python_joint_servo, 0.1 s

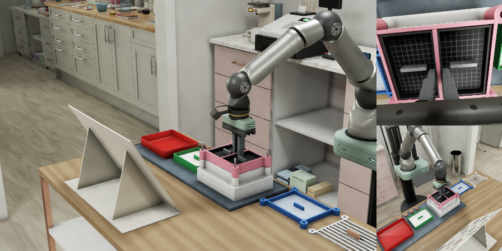R joints -3 39 -9 82 7 60 -8, 634 -35 116, 0 0 -100, 0 -100 0, 10. Torso joints 467. Base. Camera 1656 1224 771, -52 -79 -33, -83 56 -2
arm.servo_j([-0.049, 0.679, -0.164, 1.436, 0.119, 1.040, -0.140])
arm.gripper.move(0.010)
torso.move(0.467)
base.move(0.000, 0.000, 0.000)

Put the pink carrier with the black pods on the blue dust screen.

arm.servo_j([-0.050, 0.651, -0.167, 1.411, 0.114, 1.090, -0.136])
arm.gripper.move(0.000)
